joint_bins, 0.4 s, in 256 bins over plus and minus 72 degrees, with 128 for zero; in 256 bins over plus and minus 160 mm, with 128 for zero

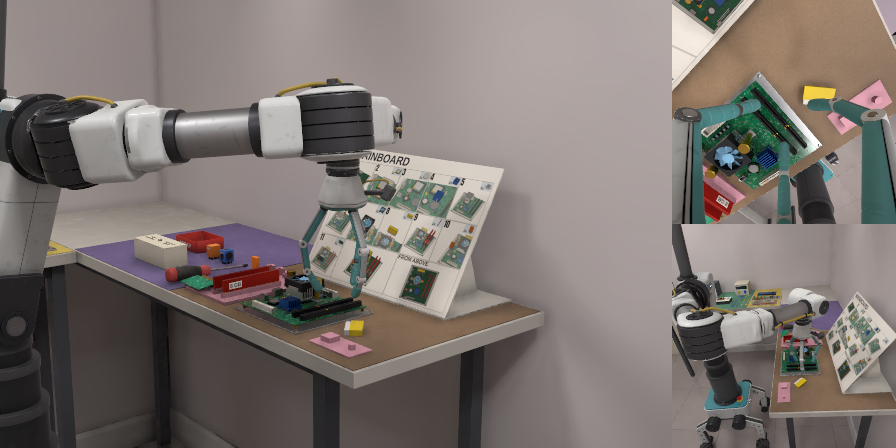R joints 110 61 -107 102 -85 84 22, 517 -280 67, 0 0 -100, -96 -29 0, 71, tips 0 -42 199, 36 21 199, -36 21 199. Torso joints 270. Base. Camera -540 -1380 510, 67 71 -21, 73 -69 0

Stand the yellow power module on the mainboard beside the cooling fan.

130 135 125 126 127 127 73 104 128 128 128 128 128 128 128 128 128 126 128 128 128
